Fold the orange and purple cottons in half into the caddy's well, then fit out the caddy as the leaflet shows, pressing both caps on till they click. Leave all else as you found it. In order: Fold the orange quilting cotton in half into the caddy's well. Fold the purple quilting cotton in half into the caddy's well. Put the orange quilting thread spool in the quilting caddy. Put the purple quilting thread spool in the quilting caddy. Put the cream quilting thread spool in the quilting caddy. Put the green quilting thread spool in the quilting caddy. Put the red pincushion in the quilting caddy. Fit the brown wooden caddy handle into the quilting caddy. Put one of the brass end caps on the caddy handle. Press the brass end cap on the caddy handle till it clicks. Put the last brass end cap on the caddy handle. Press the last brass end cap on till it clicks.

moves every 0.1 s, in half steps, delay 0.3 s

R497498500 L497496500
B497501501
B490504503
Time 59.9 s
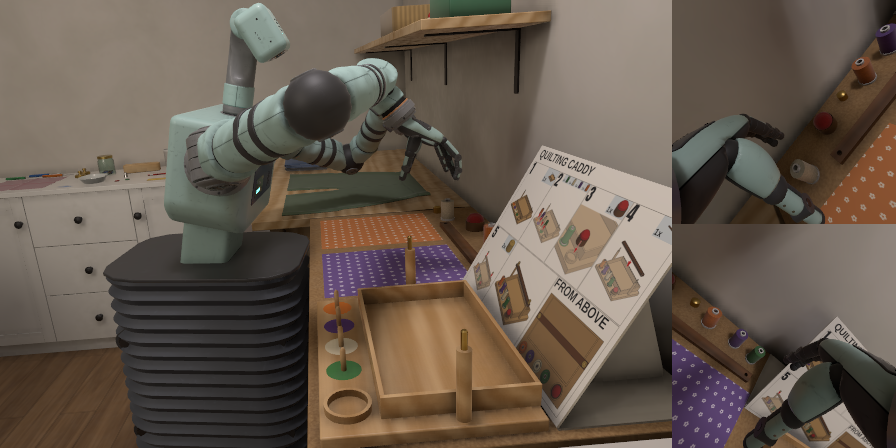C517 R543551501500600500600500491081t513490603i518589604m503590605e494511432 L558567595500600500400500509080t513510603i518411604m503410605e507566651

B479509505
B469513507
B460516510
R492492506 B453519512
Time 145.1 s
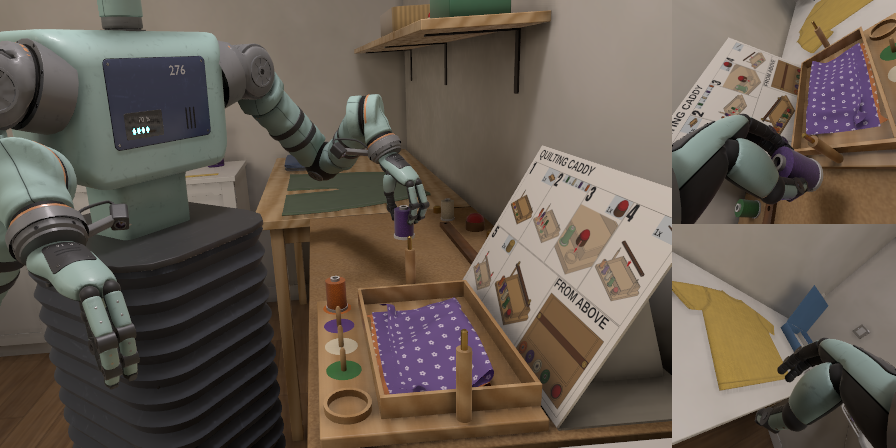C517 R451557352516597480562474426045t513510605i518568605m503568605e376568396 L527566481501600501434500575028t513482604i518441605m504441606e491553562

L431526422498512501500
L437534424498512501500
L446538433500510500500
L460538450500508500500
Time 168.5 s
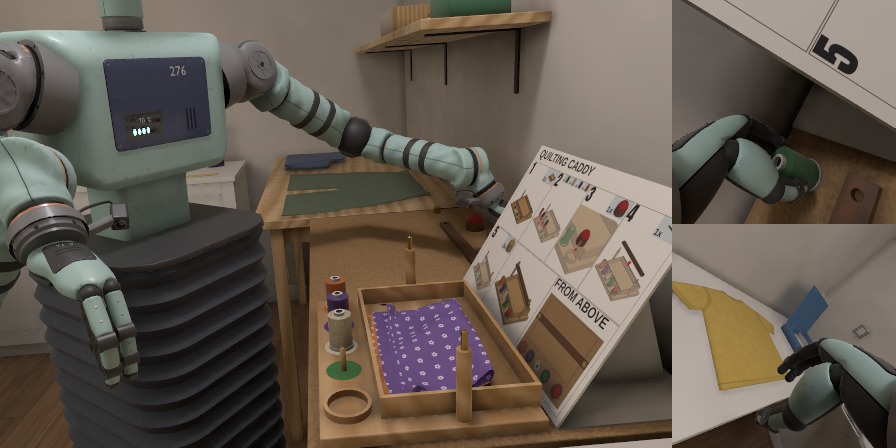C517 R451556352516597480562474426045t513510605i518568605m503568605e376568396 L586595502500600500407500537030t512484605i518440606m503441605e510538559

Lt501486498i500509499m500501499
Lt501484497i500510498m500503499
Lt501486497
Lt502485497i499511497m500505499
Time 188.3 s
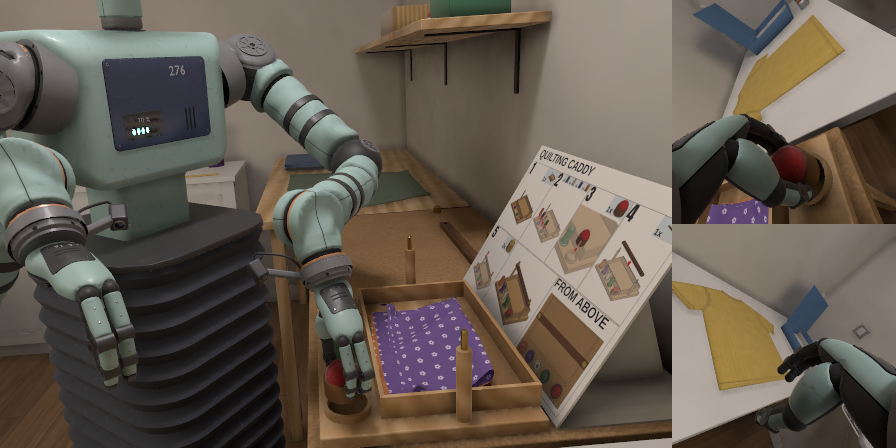C517 R451557352517597480562474426045t513510605i518568605m503568605e376568396 L499589392500600500455500589041t514490605i517436605m504436605e509541485

L502504503500500503500
L502504503501500504500t499484498
L503504505501500504500
L502508503
L500514503
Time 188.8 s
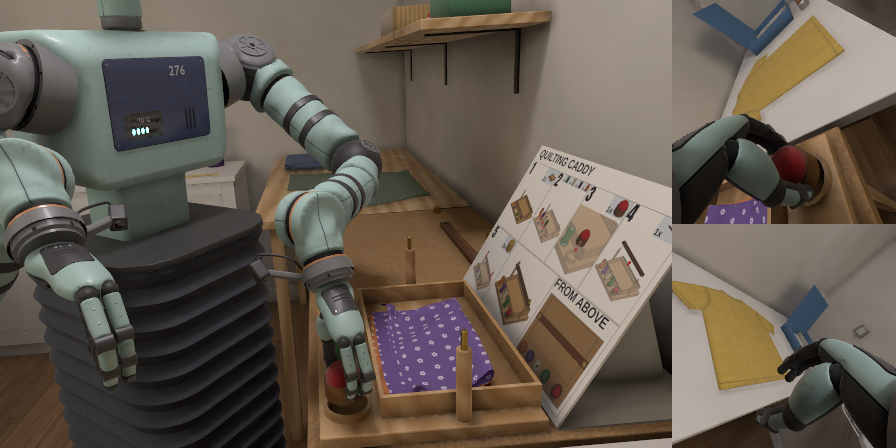C517 R451557352516597480562474426045t513510605i518568605m503568605e376568396 L499590392498600500455499589041t514490605i517436605m504436605e509542486

L498514504
L500512503
L500506503
L500500503
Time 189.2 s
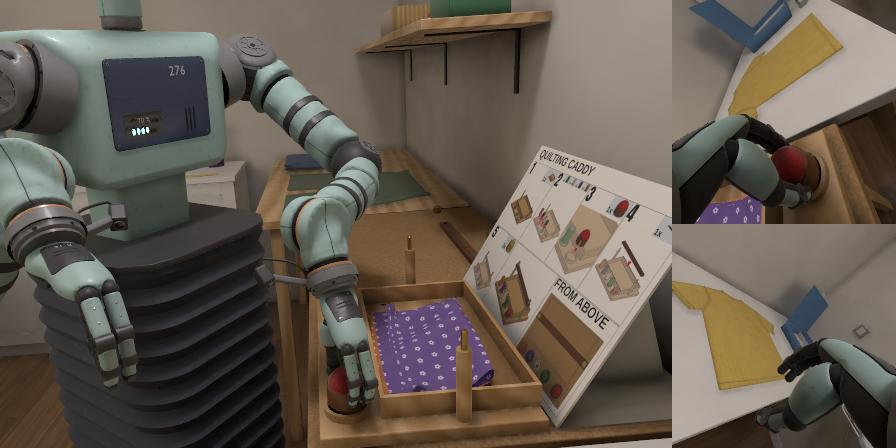C517 R451557352516597480562474426045t513510605i518568605m503568605e376568396 L500593393497600500455498589041t512490605i517436605m504436605e508542486

L500498503
hold
hold
hold
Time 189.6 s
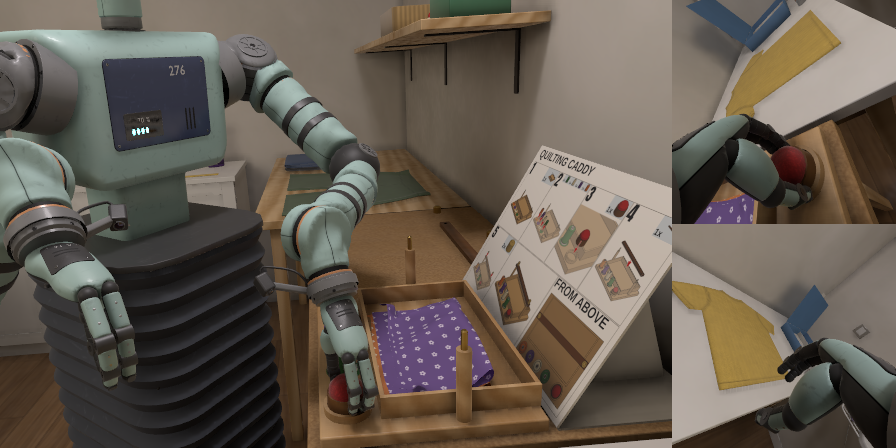C517 R451557352517597480562474426045t513510605i518568605m503568605e376568396 L500595393497600500455498589041t512490605i517436605m504436605e508543486

L501498504
hold
L501498504
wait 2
Lt501488499i500508499m500505499
Lt500496500i500503500m500502500
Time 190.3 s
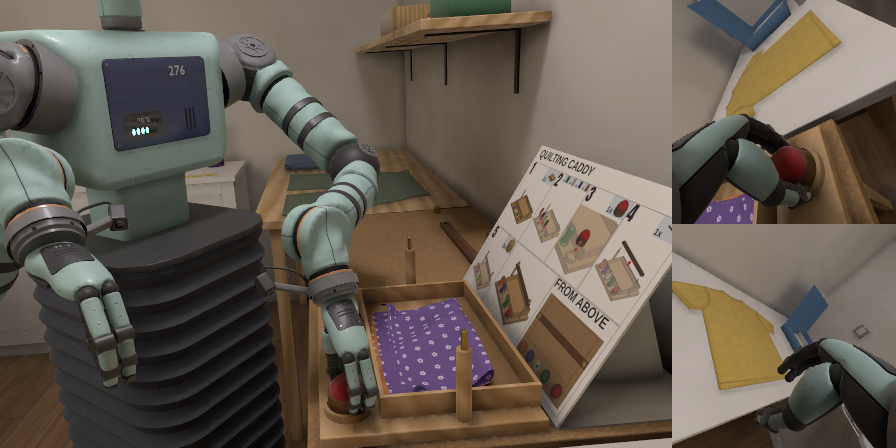C517 R451557352517597480562474426045t513510605i518568605m503568605e376568396 L500595393497600500455498589041t512490605i517436605m504436605e508543486

Lt500501500i500499500m500499500
Lt500501500i500499500m500498500
Lt500501500i500498500m500498500
Lt500502500i500497500m500497500
Lt500504500i500496500m500495500
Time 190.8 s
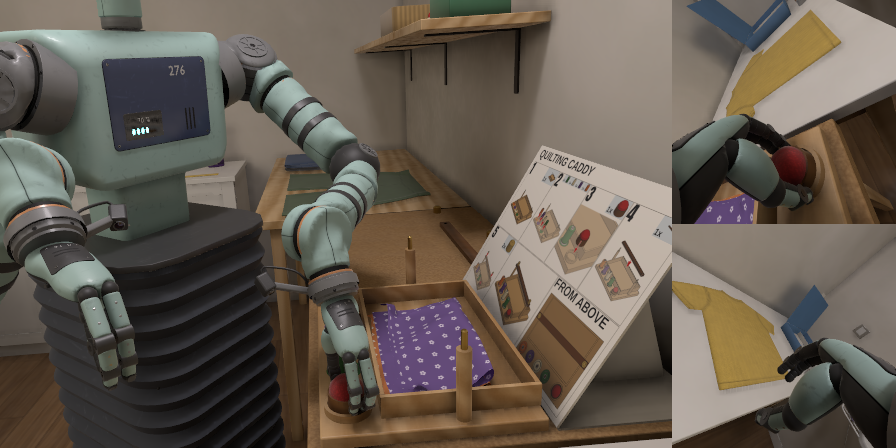C517 R451557352517597480562474426045t513510605i518568605m503568605e376568396 L500595393497600500455498589044t513492605i518435606m503435605e508543486

hold
L500494503i500496500m500493501
L500476503t500501500i500495500m500491501
L501454504500498500500t500499500m500495500
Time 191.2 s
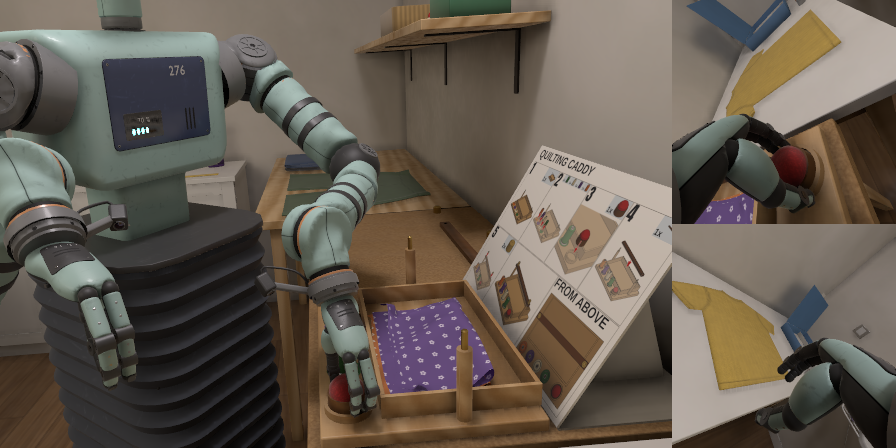C517 R451557352517597480562474426045t513510605i518568605m503568605e376568396 L500595393497600500455498589050t513495605i518432606m503432605e508543486

L505442518500492500500i500498500m500499500
L512438538500484500500i500501500m500503500
L521446568500478500500t500498500m500501500
L530460591502476499500t500493500i500505500m500502500e529504570
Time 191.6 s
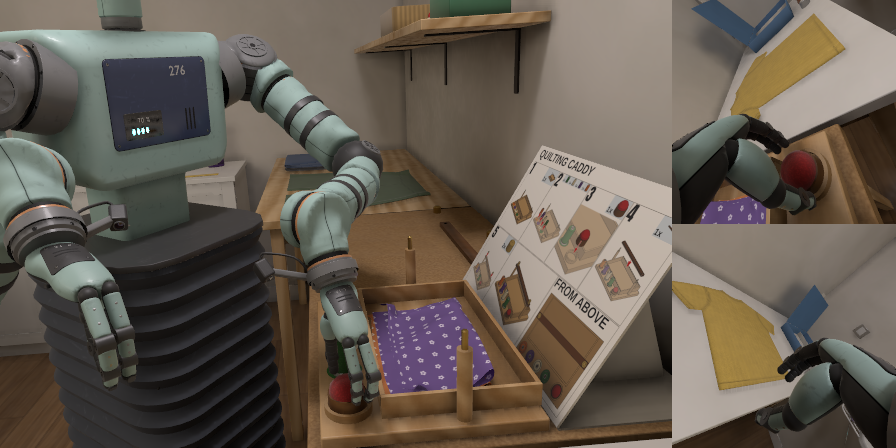C517 R451557352517597480562474426045t513510605i518568605m503568605e376568396 L500587394497600500452498588057t512496605i518427606m503425605e510542487

L535476602502474499500t500501500i500499500m500501500e527504581
L538486607502474499500t500497500i500502500m500503500e521508586
L538492607502474499500t500500499e514508590
L538496607502474499500t500497500m500501500e510502591
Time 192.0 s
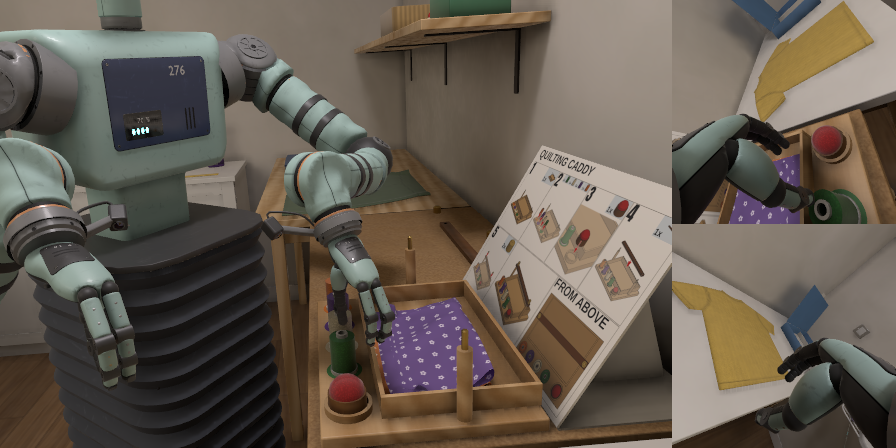C517 R451557352517597480562474426045t513510605i518568605m503568605e376568396 L506579412497600499438499578051t513492605i518430606m503427605e516542502

L538498607503474500500t500492499i500506499m500503499
L540500606503474500500t500498500i500501500m500501500
L542504605502476499500t500494500i500504500m500504500
L542506605502476499500t500501500i500500501
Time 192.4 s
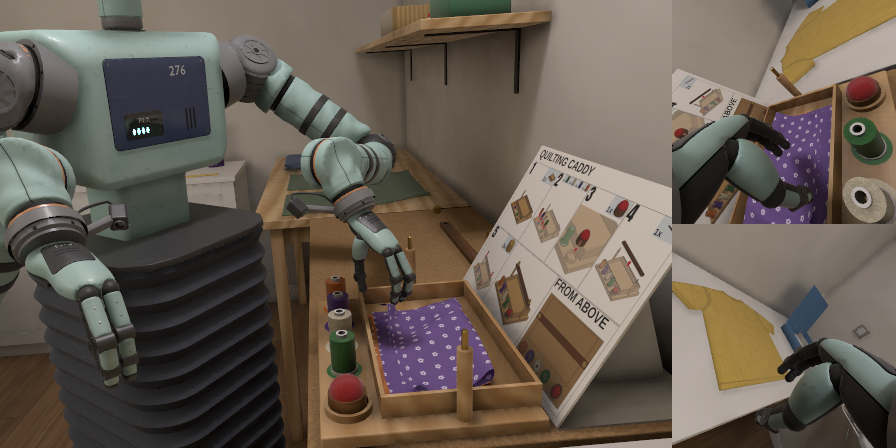C517 R451557352517597480562474426045t513510605i518568605m503568605e376568396 L515578435498600499424499565046t513490604i518432605m503429605e518543522

L542506605502476499500i500501500m500502500
L540506603502478499500t500501500m500502500e489460593
L542506602502478499500m500501500
L544508601502478499500t500499500i500501500m500502500
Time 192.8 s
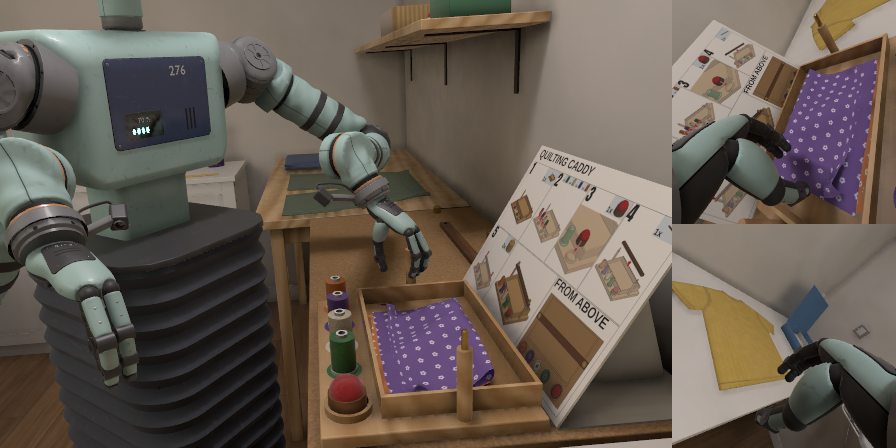C517 R451557352517597480562474426045t513510605i518568605m503568605e376568396 L524579455498600499414499552041t513487604i518434606m503433605e517541538

L544508601502478499500t500496500i500503500
L545508600500480500500t500498500i500502500m500502500
L545508600500480500500t500496500i500503500
L544510598502480499500t500501500i500500499e479436554
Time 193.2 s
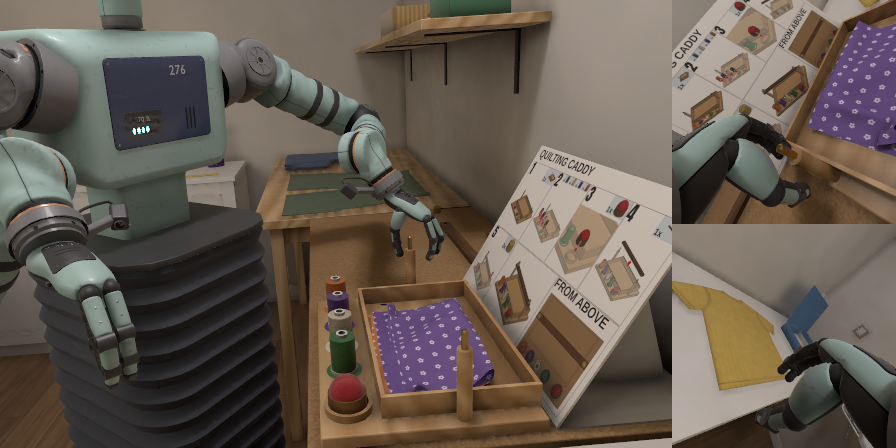C517 R451557352516597480562474426045t513510605i518568605m503568605e376568396 L535581480499600499406499535039t513487604i518435605m504435605e513528563

L547510599502480499500t500501500i500499500
L549510598502480499500t500501500i500499500
L548510596502482499500
L549510598502482499500
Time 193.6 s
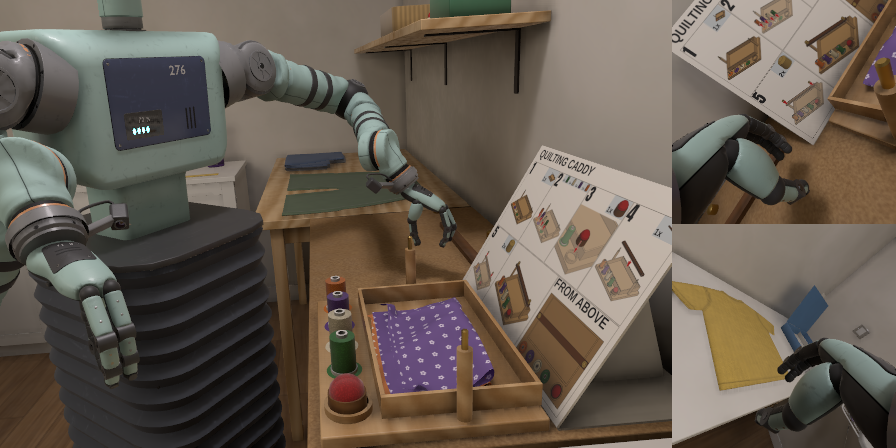C517 R451557352516597480562474426045t513510605i518568605m503568605e376568396 L546584502499600499402499520036t513485604i518436605m504436605e508514576

L550510597502482499500
L551510594502482499500
L550512589502484499500
L546512580502486499500
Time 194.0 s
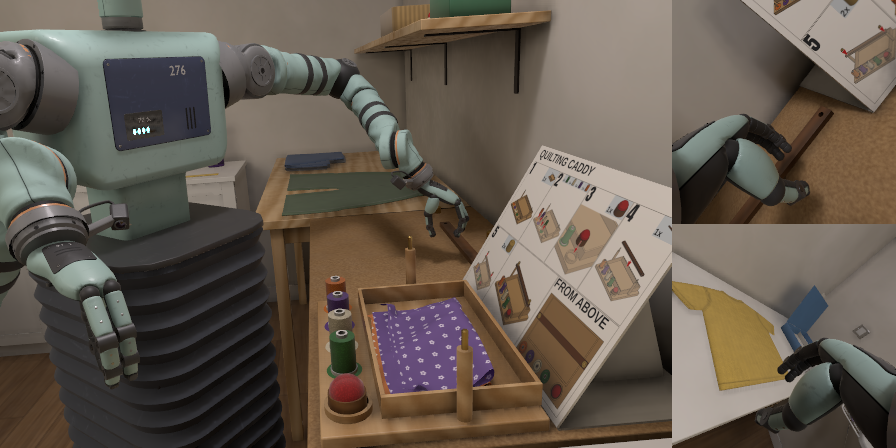C517 R451556352516596480562474426045t513510605i518568605m503568605e376568396 L557587523499600500400499507037t513485604i518436605m504436605e504504581

L535510561500490497500
L522506538499494498500
L510504518500496500500
L501502504
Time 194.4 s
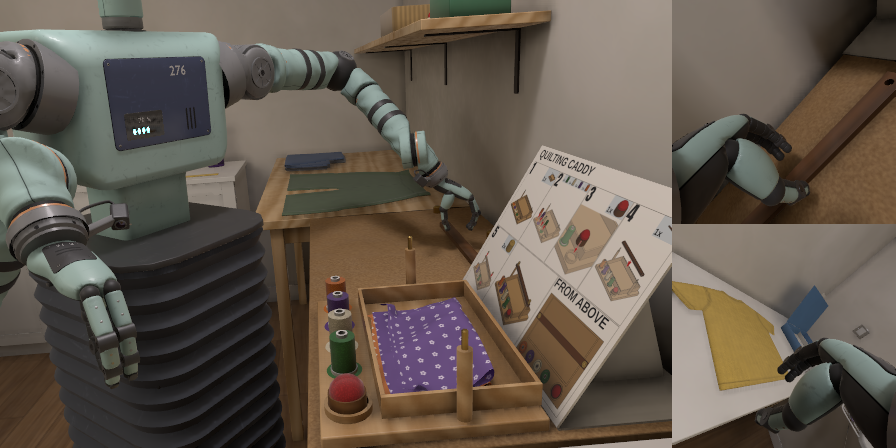C517 R451556352516597480562474426045t513510605i518568605m503568605e376568396 L567590539499600500400499497037t513485604i518436605m504436605e503501582

hold
hold
hold
hold
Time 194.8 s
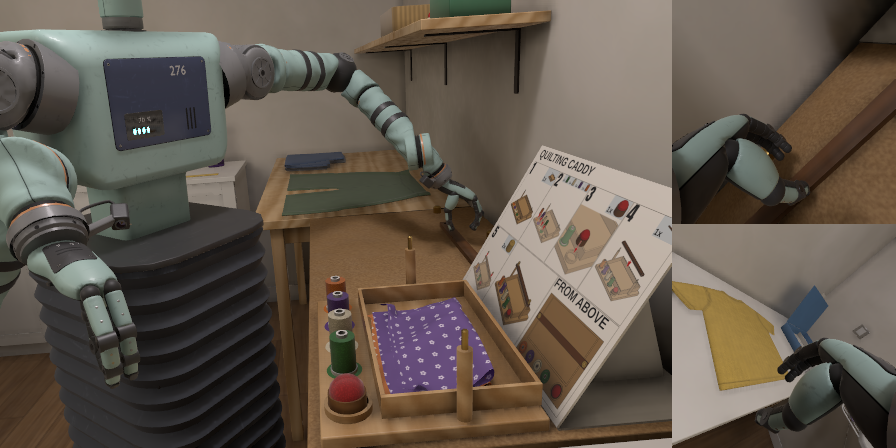C517 R451556352516597480562474426045t513510605i518568605m503568605e376568396 L569592543499600500400499495037t513485604i518436605m504436605e503502582

hold
L497496495
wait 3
L498518497
L499540496e503542493
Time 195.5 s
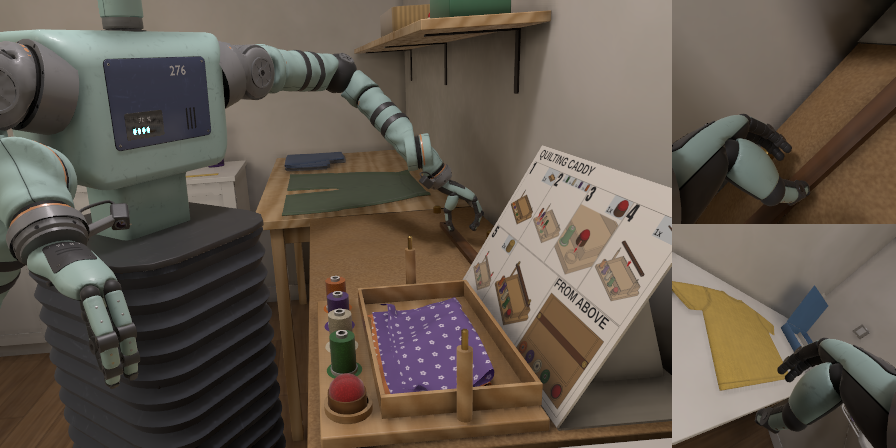C517 R451556352516597480562474426045t513510605i518568605m503568605e376568396 L569592542499600500400499495037t513485604i518436605m504436605e503502582

L502546496e503544491
L500540497
L497522500
hold
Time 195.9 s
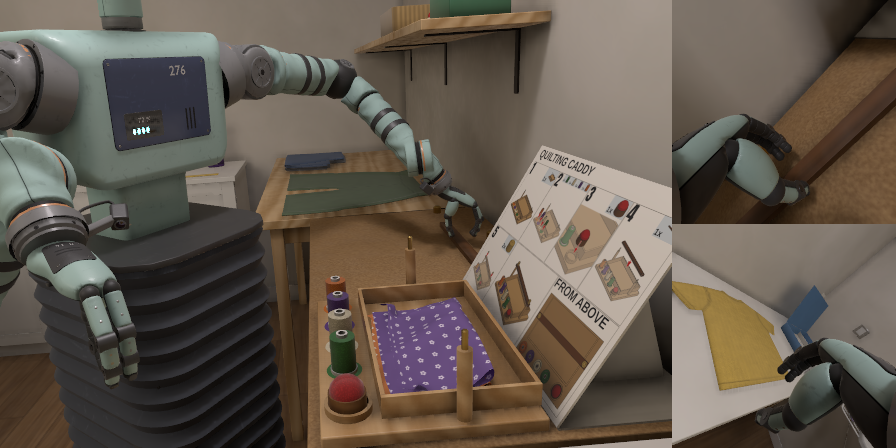C517 R451556352516597480562474426045t513510605i518568605m503568605e376568396 L569598542499600500400499495037t513485604i518436605m504436605e503509581

hold
Lt500497500i500503500m500503500
Lt500495500i500505500m500505500
Lm500505500
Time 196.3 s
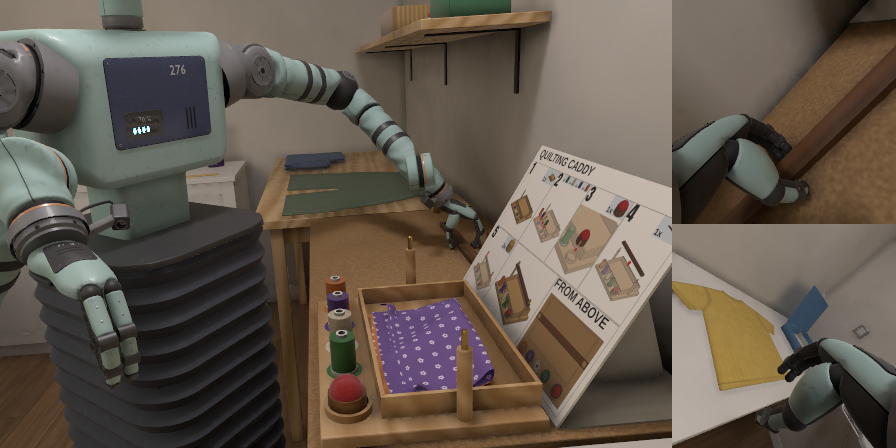C517 R451556352516597480562474426045t513510605i518568605m503568605e376568396 L569602541500600500400499495037t513485604i518436605m504436605e503513580

Lt500496500i500505500m500505500
Lt500496500i500505500m500505500
Lt500496500i500505500m500505500
Lt500496500i500505500m500505500
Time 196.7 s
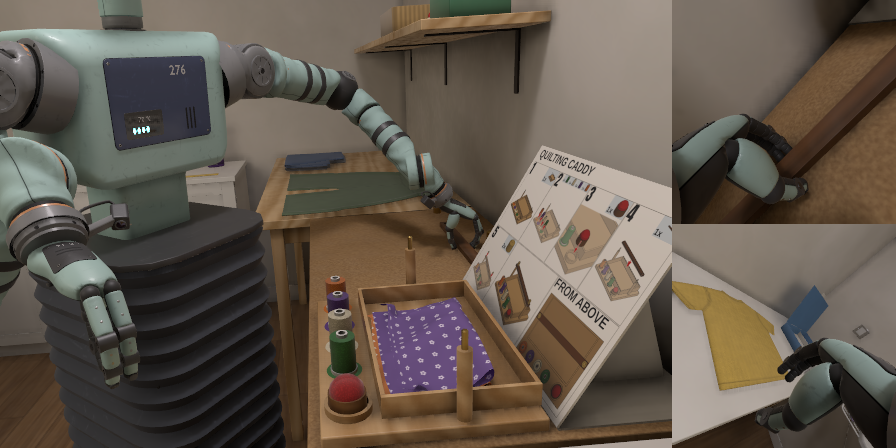C517 R451556352516597480562474426045t513510605i518568605m503568605e376568396 L570602541500600500400500495029t513482604i518440605m504439605e503513580

Lt500497499i500502499m500501499
Lt501490497i500505498m500503498
Lt501484495i499509497m500504498
Lt501484495m500505498
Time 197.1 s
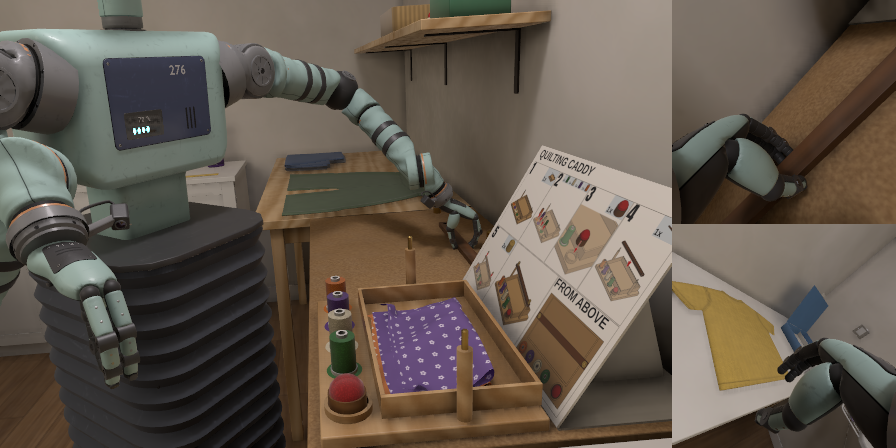C517 R451556352516597480562474426045t513510605i518568605m503568605e376568396 L569602541500600500400499495023t513480605i518444605m503444605e503512580

Lt501485496i499510497m500506498
Li500511497
hold
hold
L490478507
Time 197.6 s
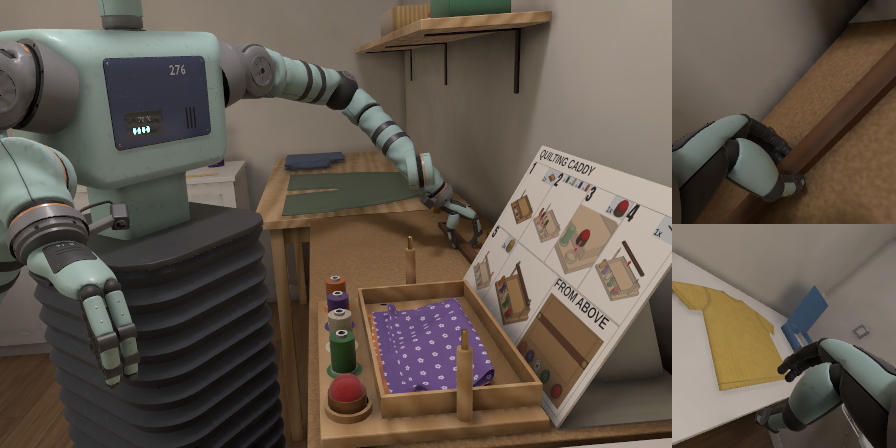C517 R451556352516597480562474426045t513510605i518568605m503568605e376568396 L569602541499600500400499495021t513477604i517444605m503444605e503513580

L477460516
L454446518
L434438507
L429438479
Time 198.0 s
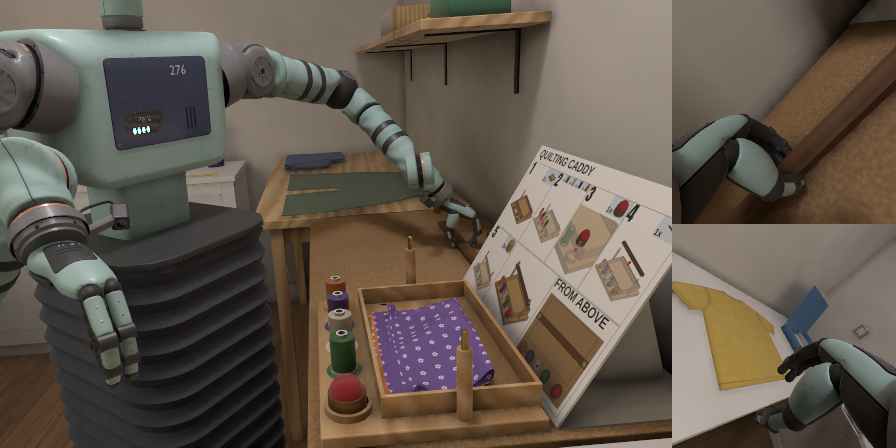C517 R452557352516597480562474426045t513510605i518568605m503568605e376568396 L568600543500600500400500495021t513478604i518445605m503444605e502508582

L436440450
L445446428
L453452416
L461456410
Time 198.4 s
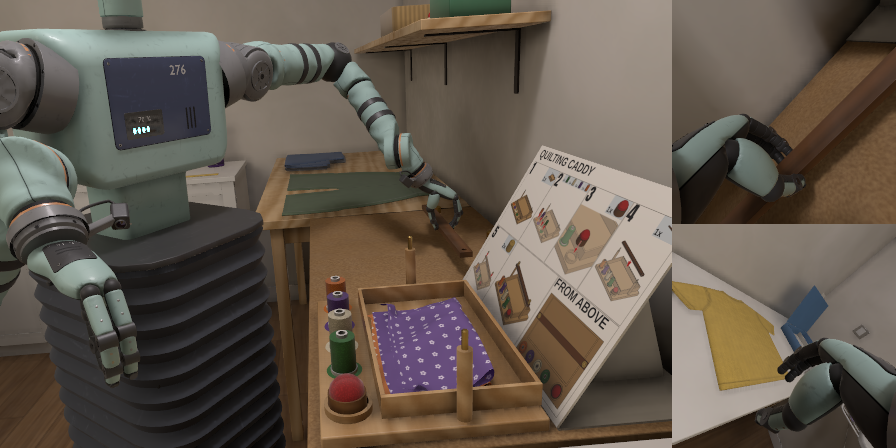C517 R451556352516596479562474426045t513510605i518568605m503568605e376568396 L557589543500600500400500495021t513478604i518445605m503444605e500494584

L466460409
L468464405500502500500
L474466403
L477470401
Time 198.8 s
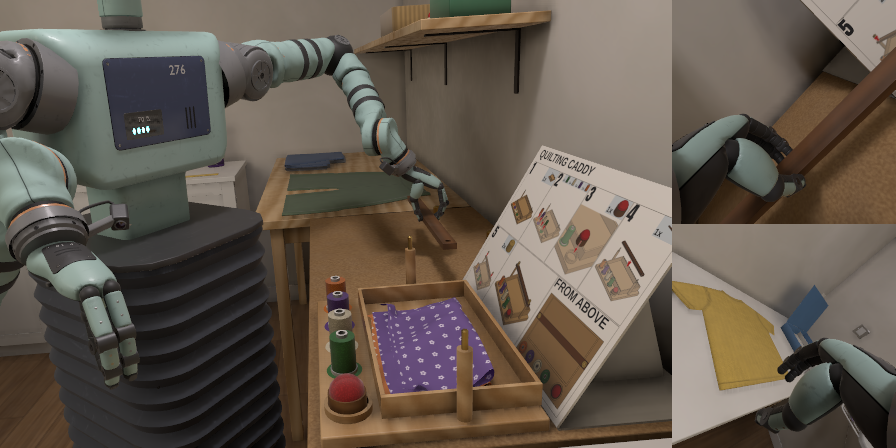C517 R451557352516597480562474426045t513510605i518568605m503568605e376568396 L546578523500600500400500495021t513478604i518445605m503444605e503497582

L479472400
L479472400e549576417
L482474401e551562406
L485476401
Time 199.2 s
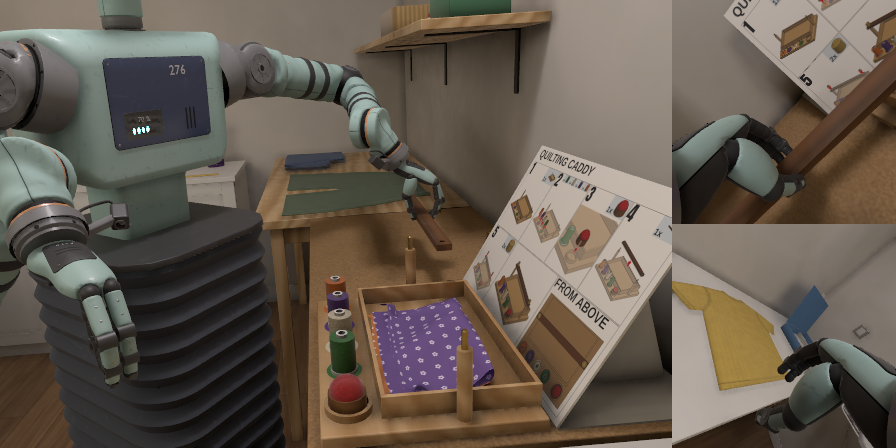C517 R451556352516596479562474426045t513510605i518568605m503568605e376568396 L540571501500600500400500495021t513478604i518445605m503444605e510518572

L485476401
L486478400
L488480399
L488482399e530492389
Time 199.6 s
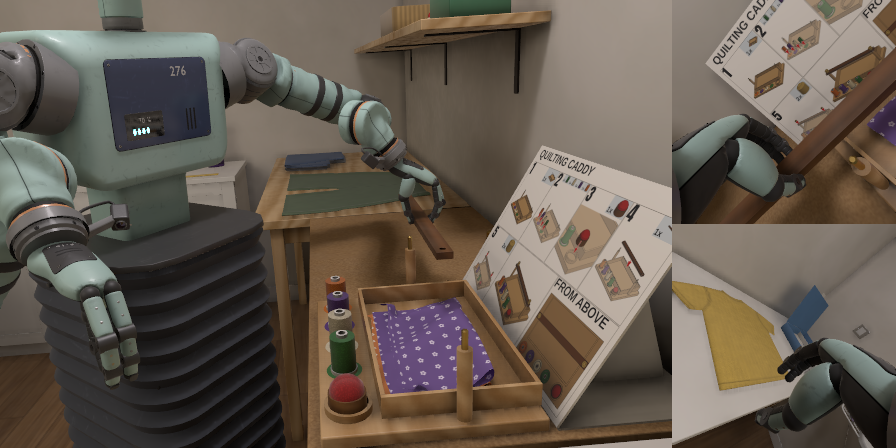C517 R451557352516597480562474426045t513510605i518568605m503568605e376568396 L536567479500600500400500495021t513478604i518445605m503444605e521529549

L488484399e532464392
L489488400e524460395
L492490401
L494496407
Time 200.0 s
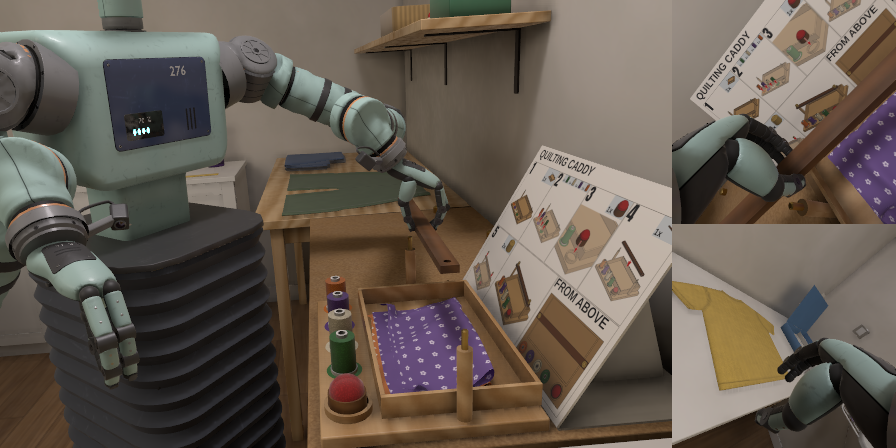C517 R451556352516597480562474426045t513510605i518568605m503568605e376568396 L534563459500600501400500495021t513478604i518445605m503444605e526530530

L493502417
L494508443
L498512470
L499512491
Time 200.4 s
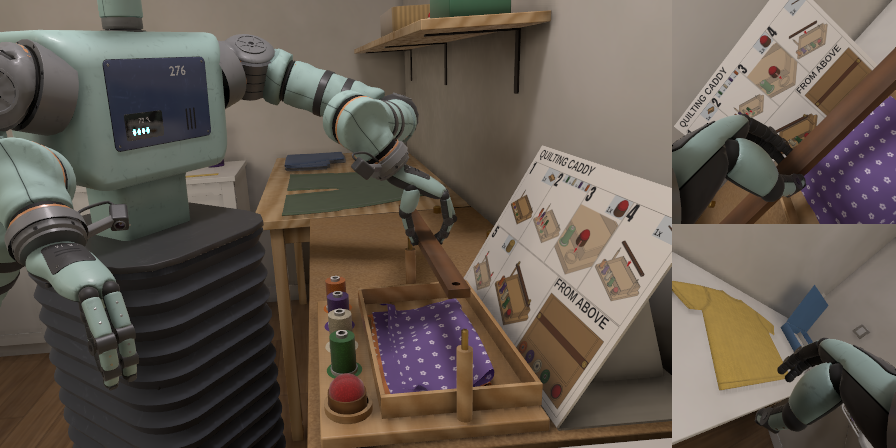C517 R451557352516597480562474426045t513510605i518568605m503568605e376568396 L532562435500600501400500495021t513478604i518445605m503444605e527525503

L500506503
L500502503
L500498503
hold
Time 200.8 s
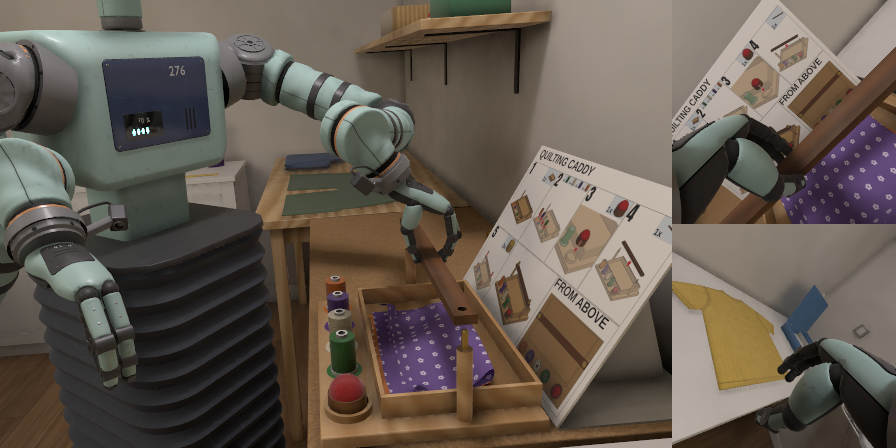C517 R451557352516597480562474426045t513510605i518568605m503568605e376568396 L532565428500600501400500495021t513478604i518445605m503444605e525526499

hold
hold
hold
hold
L501498504
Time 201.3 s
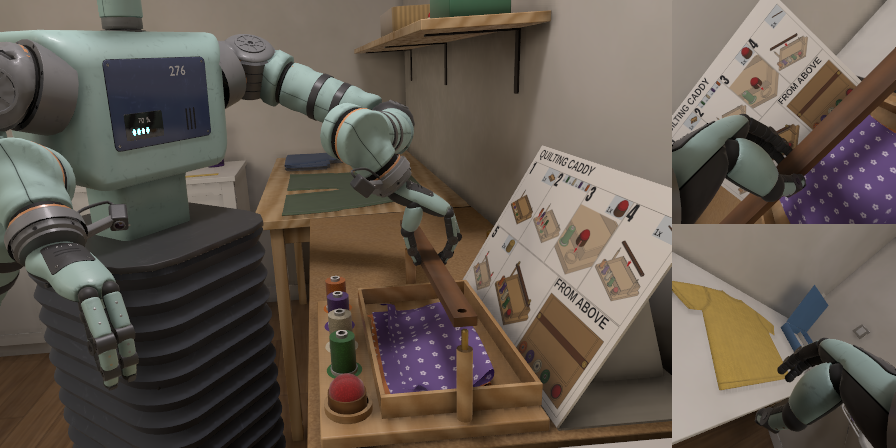C517 R451557352516597480562474426045t513510605i518568605m503568605e376568396 L532565428500600500400500495021t513478604i518445605m503444605e525527500

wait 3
L500500503
L501504504498498501500
L501508504
L500510503
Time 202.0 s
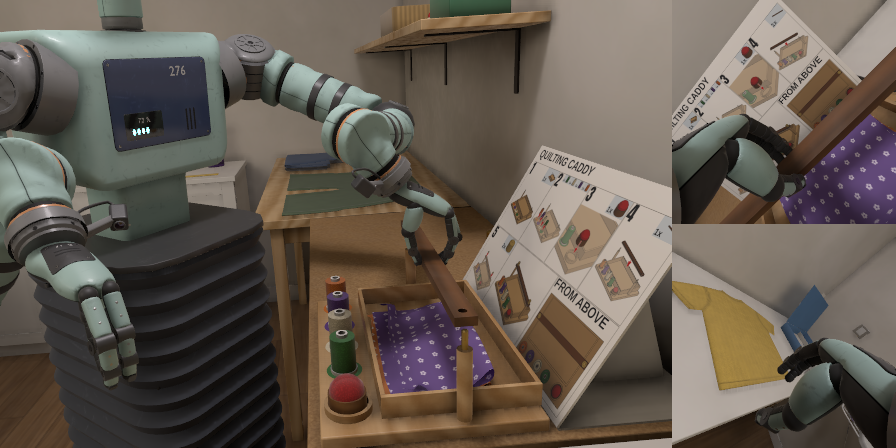C517 R451557352516597480562474426045t513510605i518568605m503568605e376568396 L532566428500600500400500495021t513478604i518445605m503444605e525527500

L498514501
L500514503
L500508503
hold
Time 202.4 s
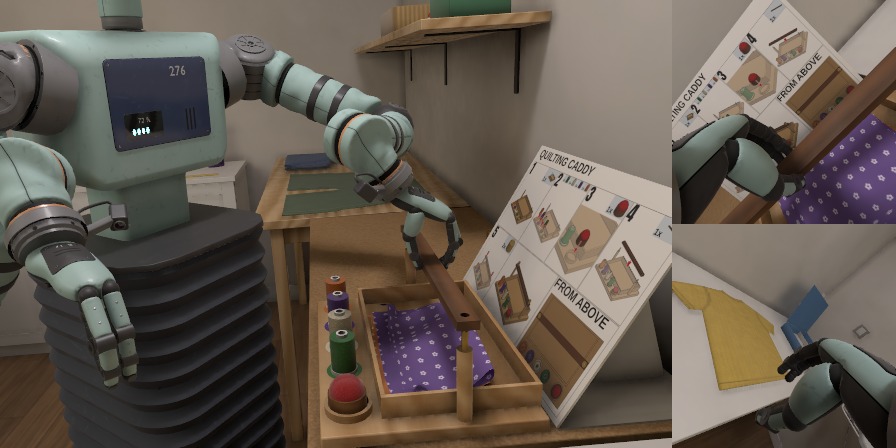C517 R451557352516597480562474426045t513510605i518568605m503568605e376568396 L532568428499600499400499495021t513478604i518445605m503444605e524529501

hold
hold
L497512502
L497528502t501488497i499507498m500504499
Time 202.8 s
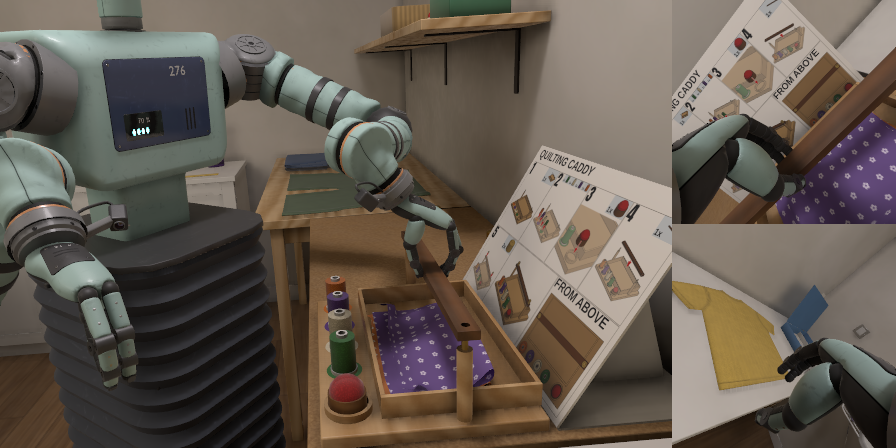C517 R451557352516597480562474426045t513510605i518568605m503568605e376568396 L532570428499600499400499495021t513478604i518445605m503444605e524529501

L500520503t500496499i500503499m500501499
Lt500501500i500499500m500499500
Lt500501500i500499500m500499500
Lt500502500i500498500m500498500
